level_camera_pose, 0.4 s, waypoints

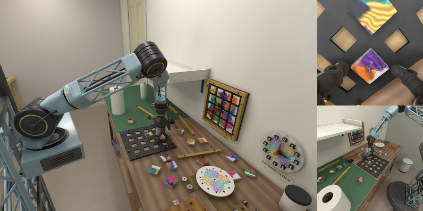R 26 727 1036, 2 100 5, 38 -5 93, 77, tips 0 -52 176, 30 107 170, 0 49 178, -30 107 170. Base. Camera 1734, 0 42 91, 100 -1 0
R506682509502600505538495593077t500500500i500500500m500500500r500500500 B500500500

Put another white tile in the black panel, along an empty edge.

R507674507501600505538495593078t500499500i500517488m500501500r500517488
